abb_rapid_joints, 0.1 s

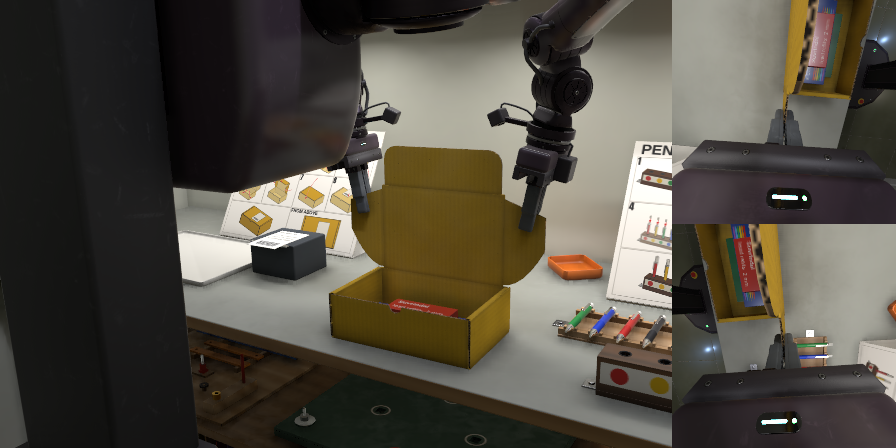R joints 98 29 -117 76 -60 21 51, 572 -141 987, -1 21 -98, 100 0 -2, 2. L joints 100 30 -119 78 -59 21 51, 570 155 987, -1 -21 -98, -100 -1 1, 2. Torso joints 828. Base. Camera -448 -498 1264, 79 56 -25, 57 -82 -5
T_ROB_R: MoveAbsJ [98.5,28.7,-116.9,76.2,-60.4,20.8,50.6], vmax, fine, tool0;
T_ROB_R: g_MoveTo 2.0;
T_ROB_L: MoveAbsJ [99.7,30.4,-118.9,77.6,-58.9,21.3,51.0], vmax, fine, tool0;
T_ROB_L: g_MoveTo 2.0;
Set_torso [828.1];
Set_base [0.0,0.0,0.0];

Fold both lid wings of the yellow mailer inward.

T_ROB_R: MoveAbsJ [98.1,29.2,-116.3,76.9,-60.5,19.8,52.7], vmax, fine, tool0;
T_ROB_R: g_MoveTo 0.3;
T_ROB_L: MoveAbsJ [99.4,31.0,-118.3,78.5,-59.0,20.2,53.2], vmax, fine, tool0;
T_ROB_L: g_MoveTo 0.0;
Set_base [0.0,0.1,0.0];
